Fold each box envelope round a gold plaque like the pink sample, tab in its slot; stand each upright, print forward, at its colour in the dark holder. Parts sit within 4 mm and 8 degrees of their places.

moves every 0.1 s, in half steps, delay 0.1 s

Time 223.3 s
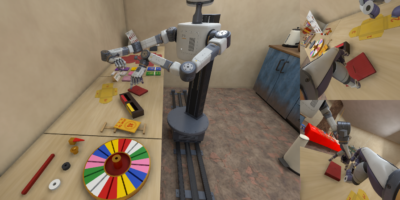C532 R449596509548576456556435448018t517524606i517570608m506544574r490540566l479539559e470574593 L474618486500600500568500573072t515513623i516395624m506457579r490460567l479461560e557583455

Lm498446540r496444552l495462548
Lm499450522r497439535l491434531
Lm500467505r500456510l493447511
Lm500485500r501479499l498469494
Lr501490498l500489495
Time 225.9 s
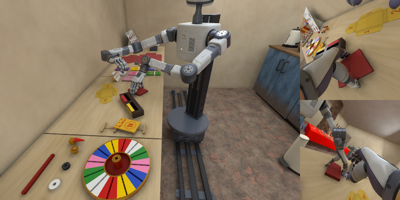C532 R449596509548576456556435448048t515515624i521578625m504579625r487579622l473580609e470574593 L473628486499600500568500573096t515512623i521395624m504394625r488393622l472396602e559587456

Rt500510499i500495500m500496500 Lm501499500
Rt500497501i500502501m500499501 Lt500490502i500509502m500505501r500505500l500503502
Rm500499500
Ri500503500 L500502500m500506500r500505500l500503502
Lt499498500i501500500r500505500l500504502
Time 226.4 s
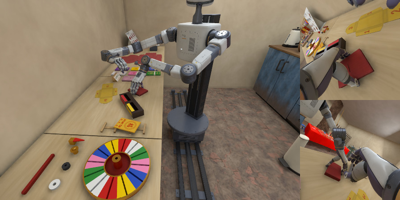C532 R449596509548576456556435448044t515518625i521576626m504577625r487578621l473580609e470574593 L473628486499600500568500573093t516506624i521401625m504395625r488398622l472398604e559587456

Lm500505500r500505500
Lm500506500l500503501
Lt500489502i500506501m500503501r500502500l500502501
Lt501473502i499514502m500507501r500504501
Lt501464500i499518502m500509501r500505501
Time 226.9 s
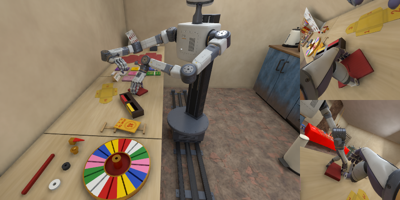C532 R449596509548576456556435448045t515517625i521577625m504577625r487578621l473580609e470574593 L473628486499600500568500573088t515504624i521401625m504400625r488401621l473405607e559587456

Lt501472500i499516502r500506501
Lt500475500r500505501
Lt500479500i500514501m500507500l500501500
Lt499481501i500514502
Lt499483501i500512502m500506501r500504500
